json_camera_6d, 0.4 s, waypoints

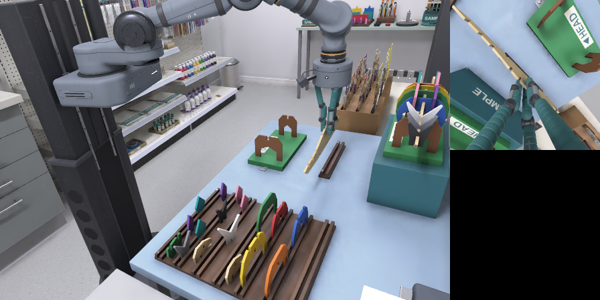R 304 -64 917, 10 87 49, -85 -18 49, 11. Base. Camera 1342, -9 -86 -49
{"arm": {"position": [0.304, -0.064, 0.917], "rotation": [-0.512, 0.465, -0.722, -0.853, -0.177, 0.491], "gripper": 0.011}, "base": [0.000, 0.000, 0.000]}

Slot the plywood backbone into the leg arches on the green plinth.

{"arm": {"position": [0.183, -0.142, 0.955], "rotation": [-0.513, 0.462, -0.723, -0.854, -0.190, 0.484], "gripper": 0.000}, "base": [0.000, 0.000, 0.000]}
